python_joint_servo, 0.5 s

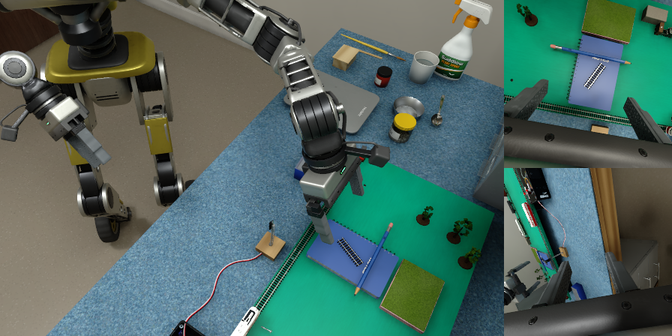R joints 94 28 -106 128 -139 57 -16, 394 41 153, 50 50 -71, -50 -50 -71, 50. L joints 65 46 -44 63 42 -90 49, 593 473 152, 29 29 -91, 71 -71 0, 110. Torso joints 398. Camera 934 239 770, -60 12 -79, 18 98 1
right.servo_j([1.649, 0.480, -1.842, 2.235, -2.431, 0.986, -0.279])
right.gripper.move(0.050)
left.servo_j([1.141, 0.800, -0.764, 1.106, 0.742, -1.574, 0.851])
left.gripper.move(0.110)
torso.move(0.398)

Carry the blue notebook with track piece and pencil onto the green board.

right.servo_j([1.650, 0.480, -1.841, 2.235, -2.429, 0.987, -0.279])
left.servo_j([1.095, 0.965, -0.724, 1.496, 0.860, -1.781, 1.014])
